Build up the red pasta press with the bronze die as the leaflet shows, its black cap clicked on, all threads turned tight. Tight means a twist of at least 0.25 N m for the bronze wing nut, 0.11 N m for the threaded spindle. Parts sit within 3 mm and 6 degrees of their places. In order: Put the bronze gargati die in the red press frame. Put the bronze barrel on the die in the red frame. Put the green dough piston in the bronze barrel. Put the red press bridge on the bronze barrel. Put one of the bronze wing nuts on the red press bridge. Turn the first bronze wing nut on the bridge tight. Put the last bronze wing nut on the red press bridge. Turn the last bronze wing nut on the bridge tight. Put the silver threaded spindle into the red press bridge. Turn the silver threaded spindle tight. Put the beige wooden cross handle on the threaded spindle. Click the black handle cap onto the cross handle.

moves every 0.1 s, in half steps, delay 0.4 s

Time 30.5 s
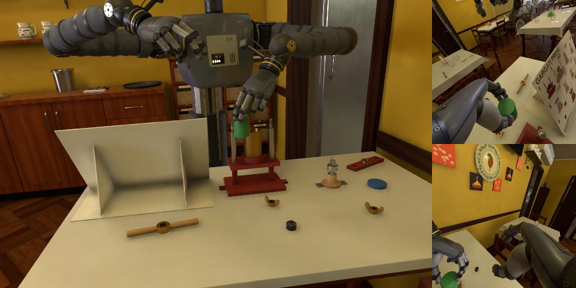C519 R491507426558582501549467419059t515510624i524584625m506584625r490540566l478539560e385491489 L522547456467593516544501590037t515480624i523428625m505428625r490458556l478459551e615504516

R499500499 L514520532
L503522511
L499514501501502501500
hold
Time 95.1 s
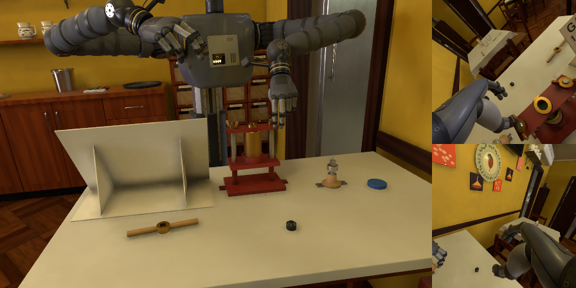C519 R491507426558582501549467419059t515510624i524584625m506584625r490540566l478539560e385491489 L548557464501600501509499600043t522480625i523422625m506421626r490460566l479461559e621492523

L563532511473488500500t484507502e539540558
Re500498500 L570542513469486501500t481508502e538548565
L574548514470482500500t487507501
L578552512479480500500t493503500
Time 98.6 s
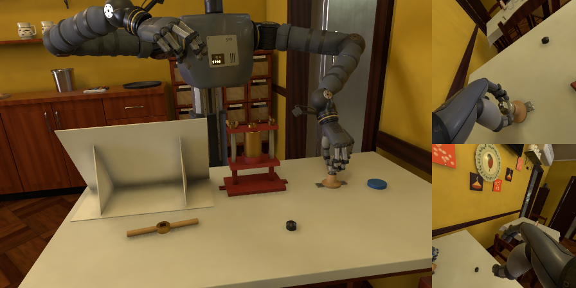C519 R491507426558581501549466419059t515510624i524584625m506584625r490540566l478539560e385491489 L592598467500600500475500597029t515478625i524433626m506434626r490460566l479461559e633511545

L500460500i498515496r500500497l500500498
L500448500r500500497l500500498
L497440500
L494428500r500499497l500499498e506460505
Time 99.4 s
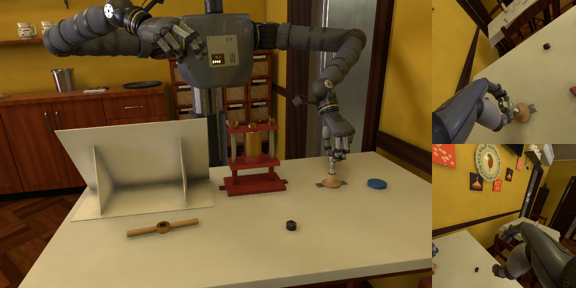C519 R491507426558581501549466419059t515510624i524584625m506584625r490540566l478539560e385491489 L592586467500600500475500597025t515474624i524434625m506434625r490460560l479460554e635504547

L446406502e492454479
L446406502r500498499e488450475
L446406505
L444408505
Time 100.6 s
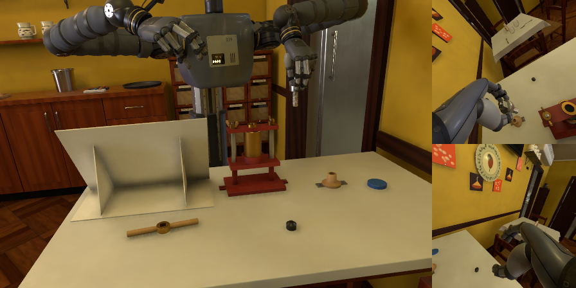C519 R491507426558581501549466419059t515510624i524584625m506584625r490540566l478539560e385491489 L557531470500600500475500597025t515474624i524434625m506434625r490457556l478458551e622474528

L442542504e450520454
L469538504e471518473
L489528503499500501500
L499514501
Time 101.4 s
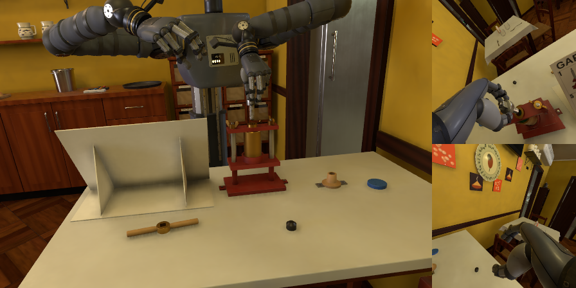C519 R491507426558581501549466419059t515510624i524584625m506584625r490540566l478539560e385491489 L529543473500600500476500597025t515474624i524434625m506434625r490457556l478458551e602478508

hold
hold
hold
hold
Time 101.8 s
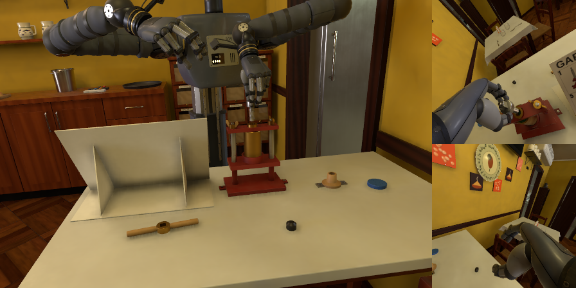C519 R491507426558581501549466419059t515510624i524584625m506584625r490540566l478539560e385491489 L529543473500600500476500597025t515474624i524434625m506434625r490457556l478458551e602478508

L500500503
L502502504499500501500
L503502506
L502502504
L501506501
L500510500
L500510500
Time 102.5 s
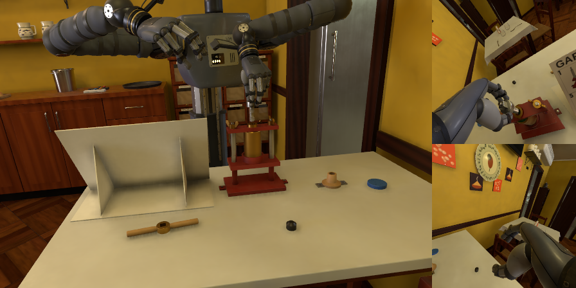C519 R491507426558581501549466419059t515510624i524584625m506584625r490540566l478539560e385491489 L529544473499600500476500597025t515474624i524434625m506434625r490457556l478458551e603478508

L500510500
L501508501t502472490i498515495m500514495
hold
hold
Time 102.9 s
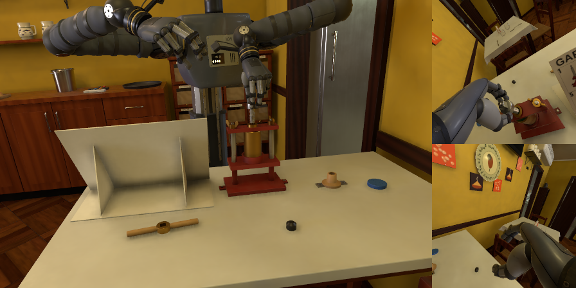C519 R491507426558581501549466419059t515510624i524584625m506584625r490540566l478539560e385491489 L529546473499600500476500597025t515474624i524434625m506434625r490457556l478458551e603480508

L501502501500534500500
L501502501499564501500t501479493i498512496m500510496e553502540
L501502501499548501500t501492498i499504499m500504499
Lt500501500i500499500m500499500
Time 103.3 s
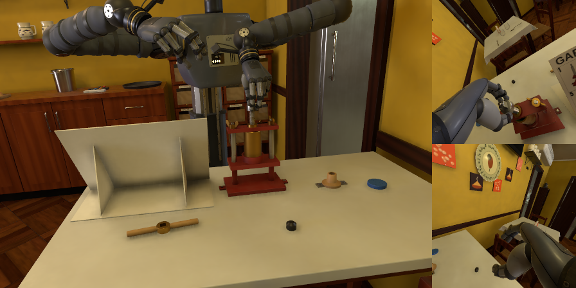C519 R491507426558581501549466419059t515510624i524584625m506584625r490540566l478539560e385491489 L529547473499600500476500597025t515474624i524434625m506434625r490457556l478458551e603480508

Lt500502500i500498500m500498500
Lt499503500i500497500m500497500
Lt500504500i500496500m500496500
Lt500506500i500495500m500493500r500502504l500501504
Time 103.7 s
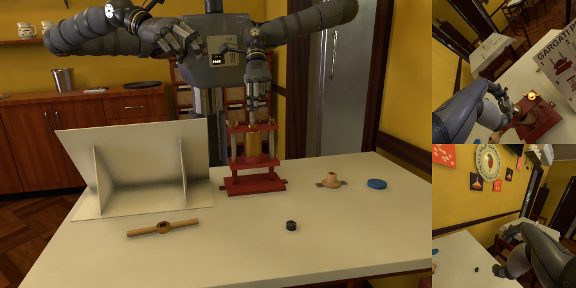C519 R491507426558581501549466419059t515510624i524584625m506584625r490540566l478539560e385491489 L530547473499600499507501600027t516475624i524432625m506433626r490457556l478458551e610481513

Lt500503501m500495500r500501503l500501503
Lr500502507l501502506
Lr500501504l500500503
L500500500503500500500t500503500i500496500m500497500r500500504l500500503
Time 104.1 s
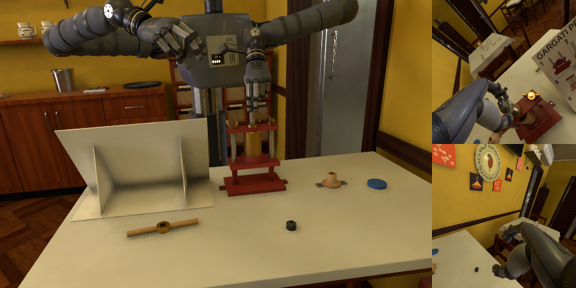C519 R491507426558581501549466419059t515510624i524584625m506584625r490540566l478539560e385491489 L530547473499600500507500600037t515480624i524428625m506428626r490457557l478459551e610481513

L500504494513500498500t500507500i500493500m500493500r500500502l500500502
L500510489525500496500r500500502
L498512487531502496500i500496500
L497512486530502497500r500500502l501500501
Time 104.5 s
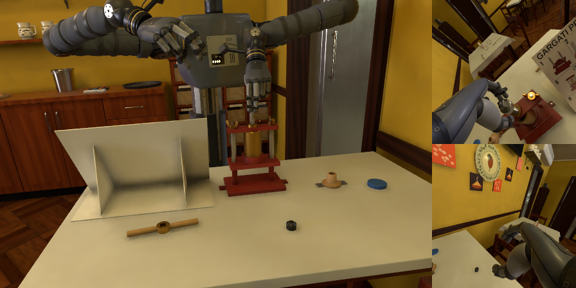C519 R491507426558581501549466419059t515510624i524584625m506584625r490540566l478539560e385491489 L529547473499600500507500600041t515481625i524425625m506425626r490459563l478460557e610481513

L502506483518500498500r500501501
L510502480r500501501
L516500477l500501501
L519502471
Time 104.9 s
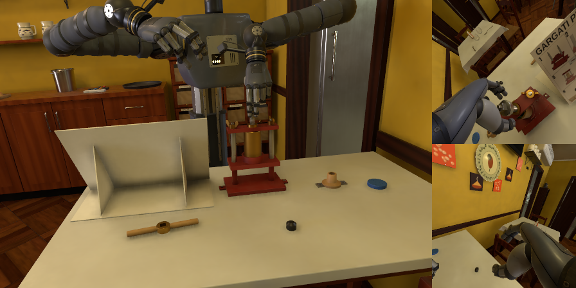C519 R491507426558581501549466419059t515510624i524584625m506584625r490540566l478539560e385491489 L529550471502598521507479597054t515488625i524419625m506419626r490459565l478460558e606481510

L513502465t499494499
L501502463t500491499e488498492
L483500468t503489500
L472500477t506490500
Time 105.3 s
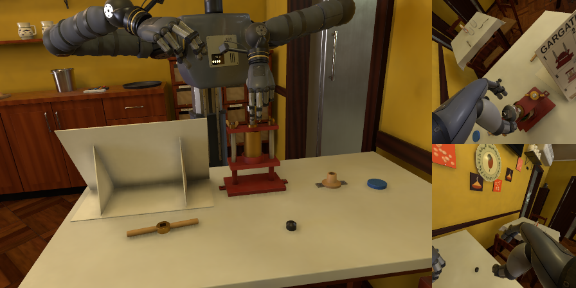C519 R491507427558581501549466419059t515510624i524584625m506584625r490540566l478539560e385491489 L532550467502597524507476597061t514495625i524419625m506419626r490460566l479461560e606482510

L466502493t508493500
L465502509t509497500
L471502522t509502501
L483504530t506506501
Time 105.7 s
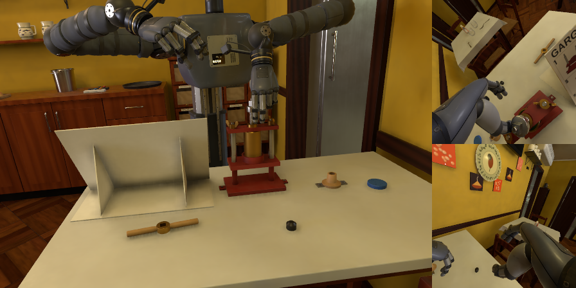C519 R491507426558582501549466419059t515510624i524584625m506584625r490540566l478539560e385491489 L531551460502597524507476597051t509485624i524419625m506419626r490460566l479461560e603482508

L499504534t503510501
L513504533t499511501
L527504524t496511501
R504498501 L535502513t493510501
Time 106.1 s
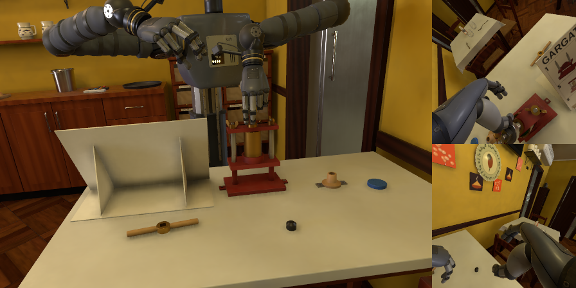C519 R490507426558581501549466419059t515510624i524584625m506584625r490540566l478539560e385491489 L525551462502597524507476597044t519478623i524419625m506419626r490460566l479461560e600482506

L537502496t492506500
L530502482t491500500e515500511
L519504471t491495500e503498503
L504502466t493491500
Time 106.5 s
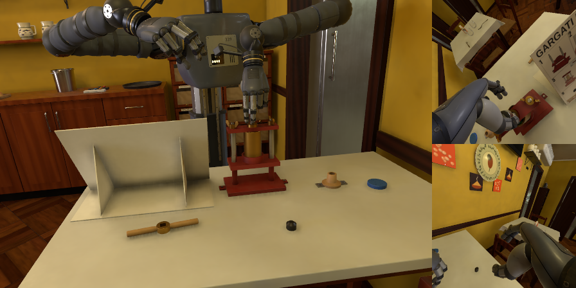C519 R490507426558581501548466419059t515510624i524584625m506584625r490540566l478539560e385491489 L528552468502597524507476597059t524492625i524419625m506419626r490460566l479461560e604482509

R496502499 L487502469t497488500
L476502476t501488500
L467502489t506490500
L465502503t508494500
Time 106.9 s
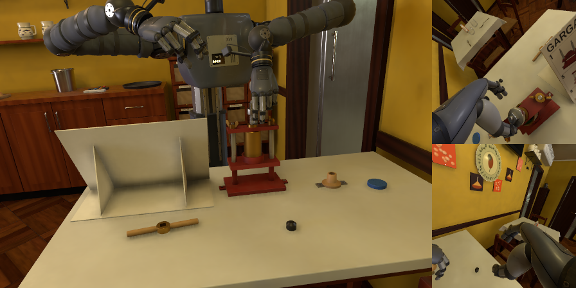C519 R491507427558582501549466419059t515510624i524584625m506584625r490540566l478539560e385491489 L533552464502597524507476597064t512498624i524419625m506419626r490460566l479461560e606482510

L468502520t511498501
L477504531t511503501
R500498503 L493506537t508508502
L510506536t504512502
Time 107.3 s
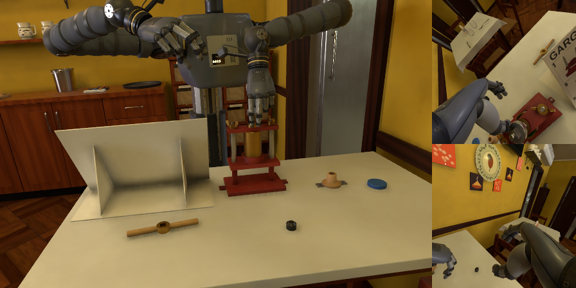C519 R491507426558582501549466419059t515510624i524584625m506584625r490540566l478539560e385491489 L528553460502597524507476597047t507480623i524419625m506419626r490460566l479461560e601483506

R506498503 L527504527t499513501
L535504515t495512500e526494519
L537504498t493509500
L533502484t489503500
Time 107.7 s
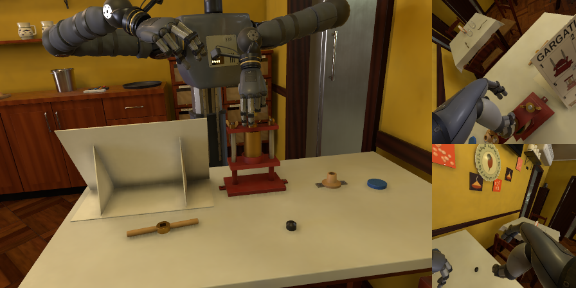C519 R490507426558581501548466419059t515510624i524584625m506584625r490540566l478539560e385491489 L525553466502597524507476597046t523480624i524419625m506419626r490460566l479461560e601483506

L521502474t491497500
L508502467t492492500
R497500497 L490502466t496489500
R496500499 L476502473t500488500
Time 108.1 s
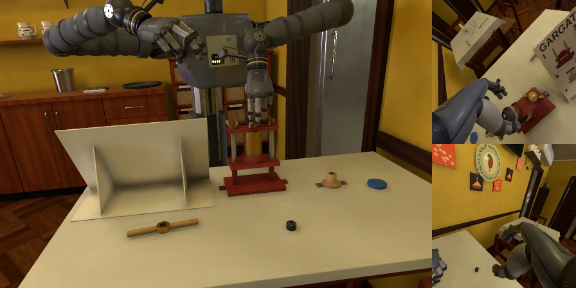C519 R491507427558581501549466419059t515510624i524584625m506584625r490540566l478539560e385491489 L531554468502597524507476597064t522497624i524419625m506419626r490460566l479461560e605483509

L468502487t504488500
L465502503t508491501
R499500501 L468502517t510496501
L474504528t511502501
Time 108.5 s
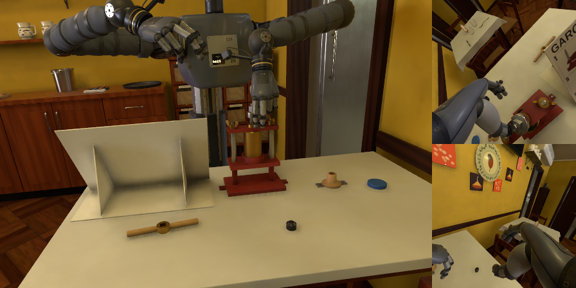C519 R491507426558582501549466419059t515510624i524584625m506584625r490540566l478539560e385491489 L532555461502597524507476597060t507494623i524419625m506419626r490460566l479461560e605484509

L489506536t509507501
L504506537t506511501e512494508
R504498504 L524506530t502514502e522494515
L531504523t497514501e529496519
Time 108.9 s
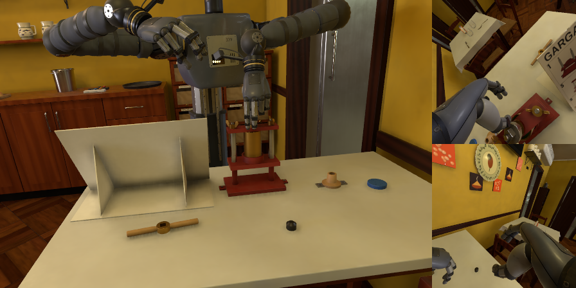C519 R490507426558581501549466419059t515510624i524584625m506584625r490540566l478539560e385491489 L525555462502597524507476597042t514476623i524419625m506419626r490460566l479461560e600484505

L526502521t494512501
L514502521t490506500
L503502514t493500500
Lt496496500
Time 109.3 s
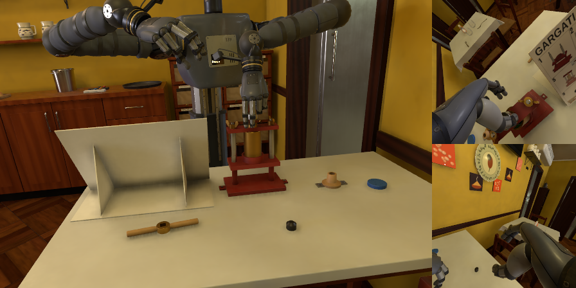C519 R490507426558581501548466419059t515510624i524584625m506584625r490540566l478539560e385491489 L527555468502597524507476597051t526485624i524419625m506419626r490460566l479461560e602484507

R497500500 Lt498495500
hold
L500500500
hold
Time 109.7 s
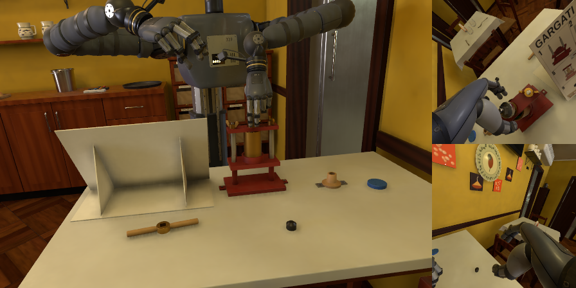C519 R491507426558581501549466419059t515510624i524584625m506584625r490540566l478539560e385491489 L529556471502597523507477597058t515492625i524419625m506419626r490460566l479461560e605483509

Lt500499500
hold
hold
L500502503
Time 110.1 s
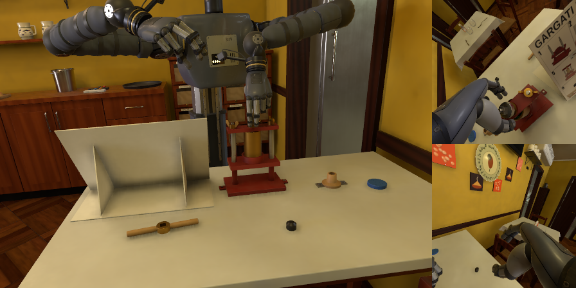C519 R491507426558581501549466419059t515510624i524584625m506584625r490540566l478539560e385491489 L529556471502597523507476597055t515489625i524419625m506419626r490460566l479461560e605483509

L501506501
L505506491
L509502481
L514502475
L519502471
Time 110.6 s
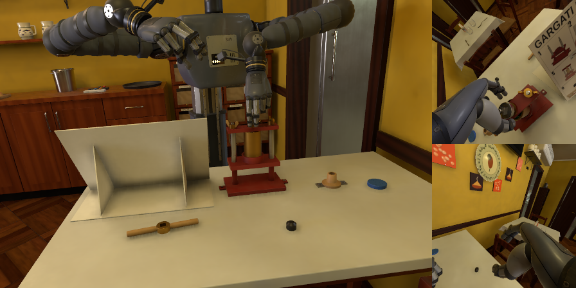C519 R491507426558581501549466419059t515510624i524584625m506584625r490540566l478539560e385491489 L529556471502597523507476597054t515488625i524419625m506419626r490460566l479461560e605484509

L514500467t500493500
L501500463t501490500
L486502468t504489500
L472502477t506490500
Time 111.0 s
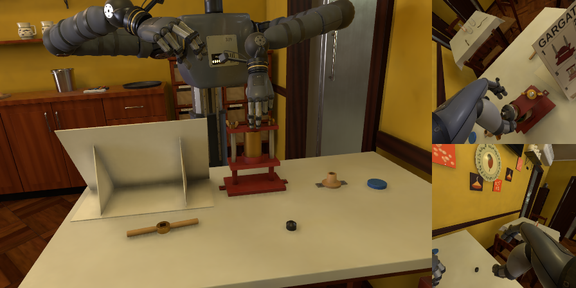C519 R491507426558581501549466419059t515510624i524584625m506584625r490540566l478539560e385491489 L531557468502597524507476597060t515493625i524419625m506419626r490460566l479461560e606485509

L466502493t508493500
R496498502 L465502506t509498500e474498484
L471502520t509502500e484494491
L480502528t506506500e493496496
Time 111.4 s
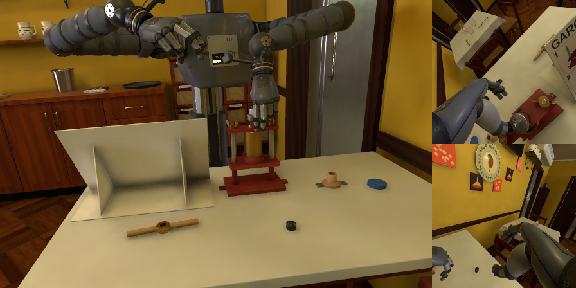C519 R491507426558582501549466419059t515510624i524584625m506584625r490540566l478539560e385491489 L532558461502597524507476597053t510487624i524419625m506419626r490460566l479461560e603486507

L494504533t503509501e501498501
R503498503 L508504532t499510501
R504500501 L522502526t496510501
L532502516t494509500
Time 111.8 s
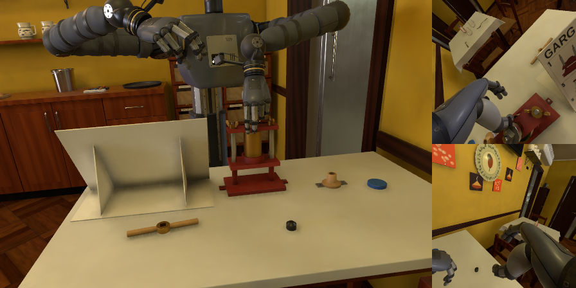C519 R490507426558581501549466419059t515510624i524584625m506584625r490540566l478539560e385491489 L525558462502597524507476597045t519478623i524419625m506419626r490460566l479461560e599486505

L535502500t492506500
L533502487t491501500
L523502475t490496500
L510502468t492492500
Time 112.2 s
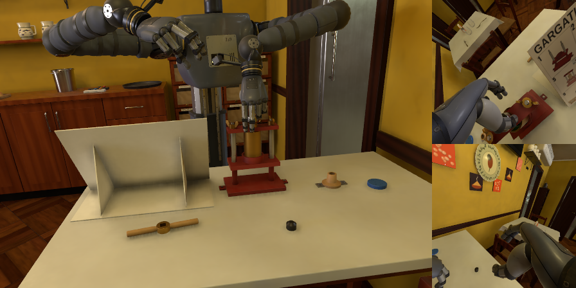C519 R490507426558581501548466419059t515510624i524584625m506584625r490540566l478539560e385491489 L526558467502597524507476597053t524486624i524419625m506419626r490460566l479461560e602485506

L494502468t496489500
R496500499 L482502472t501489500
L472502483t504490500
L467502494t507492501e472500483
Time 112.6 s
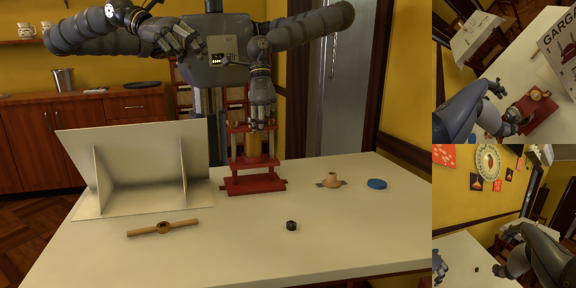C519 R491507426558581501549466419059t515510624i524584625m506584625r490540566l478539560e385491489 L533559465502597524507476597064t512497624i524419625m506419626r490460566l479461560e606486509

L466502510t509496501e477492487
L471502522t511501501e485494492
L484504532t510506501
L493504537t507510501
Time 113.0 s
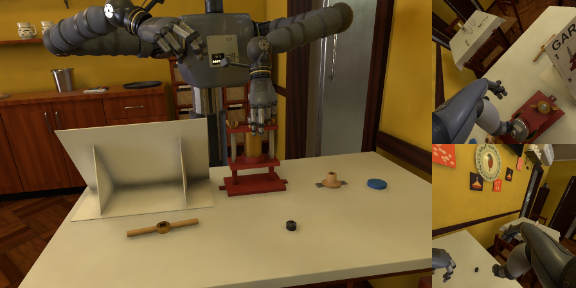C519 R491507426558582501549466419059t515510624i524584625m506584625r490540566l478539560e385491489 L530560460502597524507476597053t506486623i524419625m506419626r490460566l479461560e603487507

R504498504 L492504533t502512501
L486502525t498512501
L495500523t496506500
L515498525499500501500t496499500m500501500
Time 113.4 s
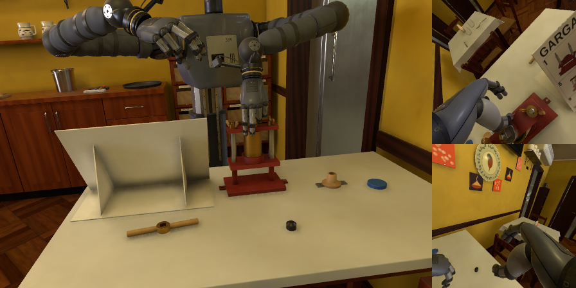C519 R490507426558581501548466419059t515510624i524584625m506584625r490540566l478539560e385491489 L525560464502597524507476597044t520477624i524419625m506419626r490460566l479461560e599486505

L532494521487500502500t497491499i500503500m500503499r500500499l500500499
L536488520475500501500t498496500m500504500r500500501l501500500
L523484519469500501500i500501500m500501500r500500501
L508486515472500501500t500491499i499505499m500506499r500500499l500500499
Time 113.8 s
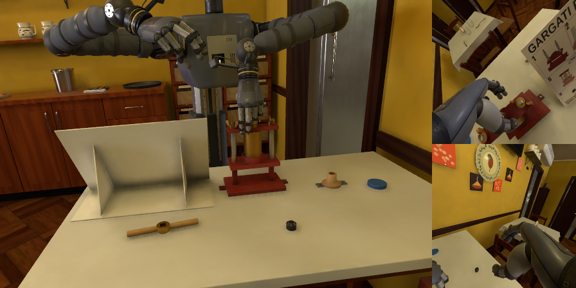C519 R491507426558581501549466419059t515510624i524584625m506584625r490540566l478539560e385491489 L524560470502597523507477597056t518490625i524419625m506419626r490460566l479461560e601486506

L499492507483500501500t499498500i500502500m500502500r500499500l500499500e504496504
Lt500492499i500505500m500505499r500500499l500500499
Lt499503500i501500500m501499500r500500501l500500501
L501500501500500500500
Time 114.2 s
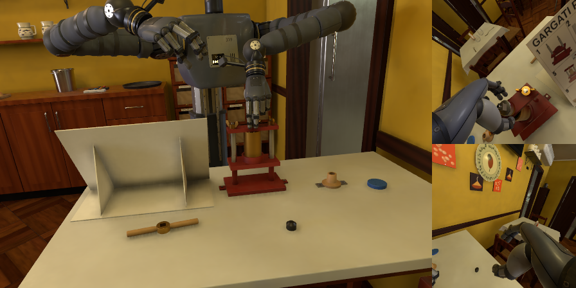C519 R491507426558581501549466419059t515510624i524584625m506584625r490540566l478539560e385491489 L530558473501600505507495600049t516485624i524421625m506422626r490460566l479461560e608486511

L501500501i500498500
hold
hold
Lt500499500
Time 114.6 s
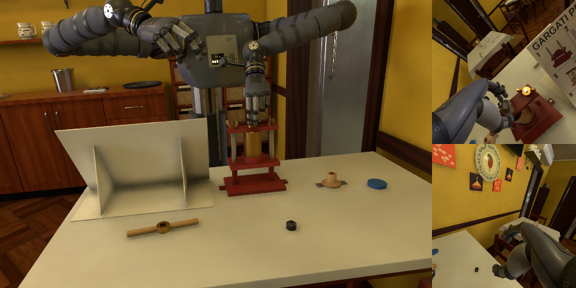C519 R491507426558581501549466419059t515510624i524584625m506584625r490540566l478539560e385491489 L529557473500600500507500600040t515480624i524425625m506425625r490460566l479461559e608485511

Lt501495500i500502500m499502500r500500499l500500499
L500500500500494500500t500500501i500500501m500499500l501500500
L500500500500464500500i500501500m500500501
L500500500500432500500t500502500e446512461
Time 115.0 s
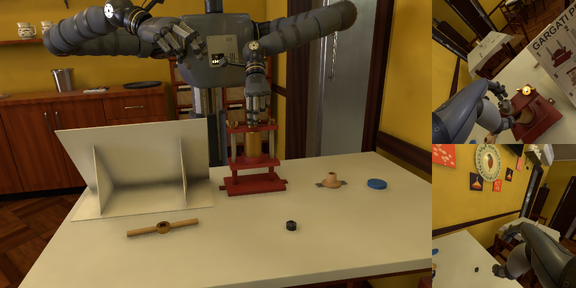C519 R491507426558581501549466419059t515510624i524584625m506584625r490540566l478539560e385491489 L529557473500600500507500600044t515482624i524424625m507424625r490460566l479461560e608485511

R497500500 L497500500500416500500m500501500
L497500500500412500500t500495500i500505500m500504500e427522458
L500500500500414500500t500495500m500506500
L501500501501420499500i500505500e436500472
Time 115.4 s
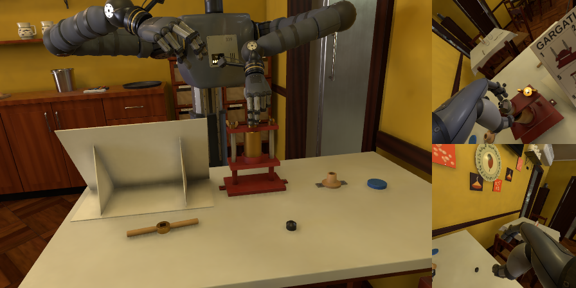C519 R491507426558582501549466419059t515510624i524584625m506584625r490540566l478539560e385491489 L530557473500600500495500600043t515481625i524424626m506424625r490460566l479461560e606486509

L501498501501450499500t500495500i500505500m500506500
L500498500500482497500i500505500m500506500e481488494
Lt500501500i500505500m500506500
L500500500500500500500t501495499i500503500m500503499
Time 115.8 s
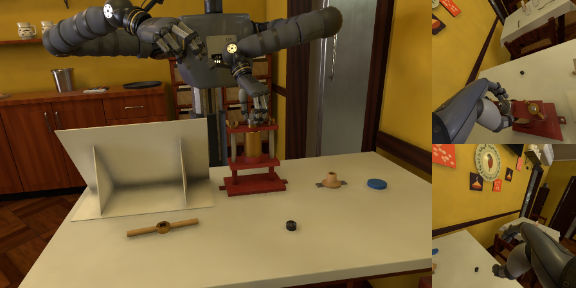C519 R490507426558581501549466419059t515510624i524584625m506584625r490540566l478539560e385491489 L529557473499600500431500572034t515478625i524429625m507428626r490460566l479461560e588490499

Lt502482495i499507497m499507496r500500498l500500498
L499500501500508500500t503471491i498512496m499512494r500500497l500500497
L499500501500542500500t503470489i498513495m499513494
L500500500500578500500t503471490i498515496m500514495r500500497l501500497
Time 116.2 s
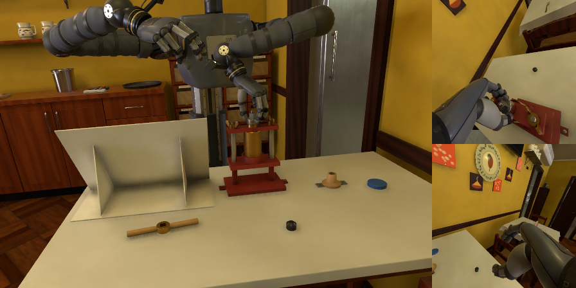C519 R490507426558581501549466419059t515510624i524584625m506584625r490540566l478539560e385491489 L530557473501600500421501561029t515477625i524433626m507433626r490460566l479461560e586489498

L501500499499596501500r500500497
L501500499499598501500l501499498
L500500500500598500500r500500497l500500498
L500500500500600500500e573484556
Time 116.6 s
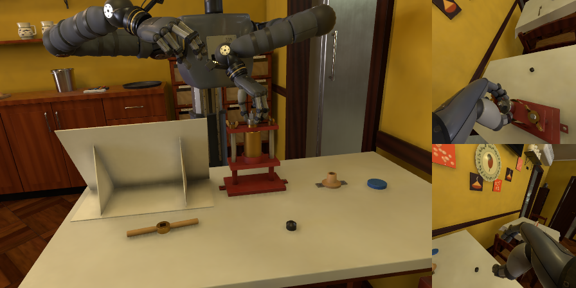C519 R490507426558581501549466419059t515510624i524584625m506584625r490540566l478539560e385491489 L529557473501600500430501571026t515474624i524433625m506433625r490460563l479461557e588488499

L499500501500600500500t500471489r500499497l500500498
L497500503500594500500
L496500502499558501500t495471490m500512495e519480523
L496498502500522503500t491472490i498516495r499499499l500499499
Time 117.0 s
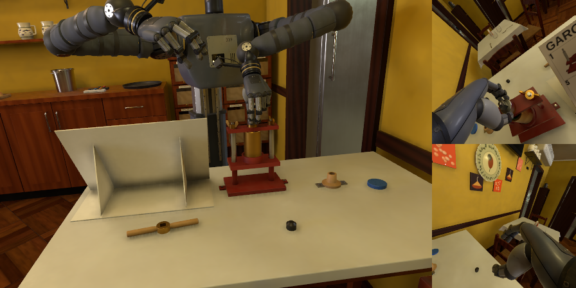C519 R491507426558581501549466419059t515510624i524584625m506584625r490540566l478539560e385491489 L530558473501600500505500600025t518474624i524433625m506435625r491460560l479461554e609483512

Lt488472490
hold
Lt487472489r500499499l500499499
hold
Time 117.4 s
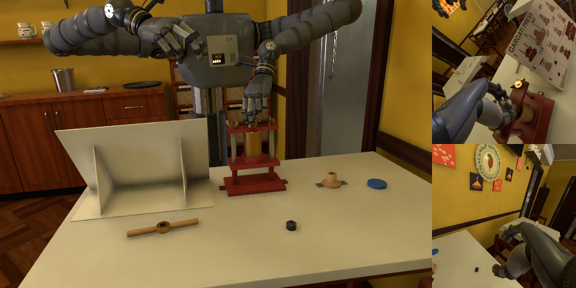C519 R491507426558582501549466419059t515510624i524584625m506584625r490540566l478539560e385491489 L530558473501600499554500584024t525473624i523433626m505436625r491459557l479460552e614480517

hold
R500500500 Lt487472489r500499499
Lt495479493i499511496m500509496
Lt496493498i500504499m500503499
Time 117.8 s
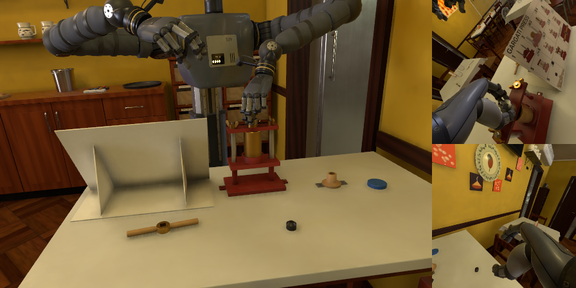C519 R490507426558581501549466419059t515510624i524584625m506584625r490540566l478539560e385491489 L530558473500600500556500583024t523473624i523433625m505435625r490459557l478459552e614480518

Lt500501500i500499500m500499500r500501500
Lt500502500i500497500m500498500
L501500501500502500500t500503500i500496500m500497500
Lt500503500i500496500m500496500
Lt496508500i500493500m501491500r500501504l500501504
Lt495506500r500501503l500501503
L500496500t494504500m501495500r500501507l501502506
